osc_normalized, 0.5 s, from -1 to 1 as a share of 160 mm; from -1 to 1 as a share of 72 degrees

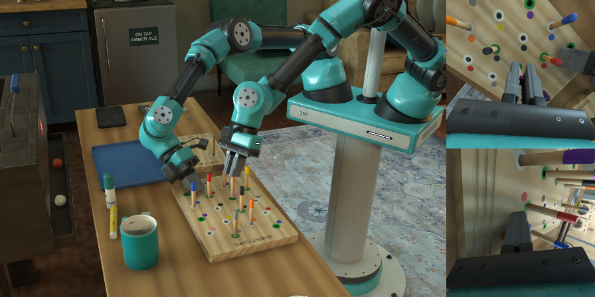R 794 -116 35, 0 77 -64, 0 64 77, 0. L 760 -24 105, 42 0 -91, 0 -100 0, 8. Camera 1605 619 709, -70 -56 -45, -62 78 0

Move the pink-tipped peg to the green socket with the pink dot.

[0.000, 0.000, 0.000, 0.000, 0.000, 0.000, 1.00, -0.003, -0.003, -0.061, 0.000, 0.000, 0.000, 1.00]
